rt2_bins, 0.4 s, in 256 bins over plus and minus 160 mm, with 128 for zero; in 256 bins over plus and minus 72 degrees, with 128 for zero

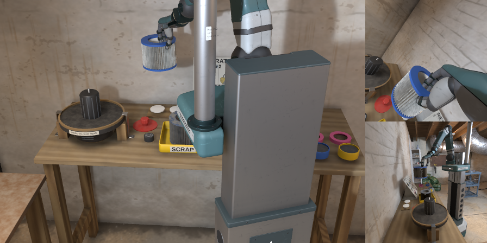R 535 142 415, 24 6 -97, 93 25 25, 21, tips 15 29 124, 21 64 125, 4 66 125. Camera -1011 472 968, 84 -21 -49, -25 -97 -2

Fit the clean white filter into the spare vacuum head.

0 149 212 128 128 128 145 239 128 128 128 128 128 128 128 128 128
